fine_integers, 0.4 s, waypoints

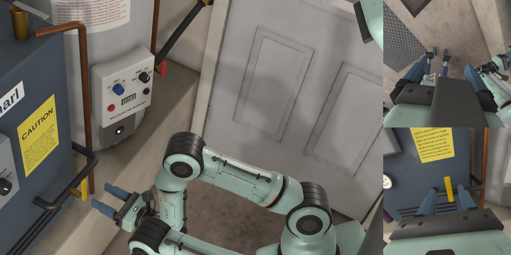R 373 -454 763, 71 -70 0, -70 -71 0, 52. L 358 -64 961, 0 0 -100, 0 -100 0, 94. Camera 529 397 2040, -28 -61 -74, -95 29 12
37312,-45381,76332,17605,-7258,17636,5166,35785,-6356,96087,31415,3,7,9400

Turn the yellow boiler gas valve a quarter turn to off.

41909,-50198,76415,17601,-7270,17633,4466,35787,-6358,96082,31415,2,5,9400
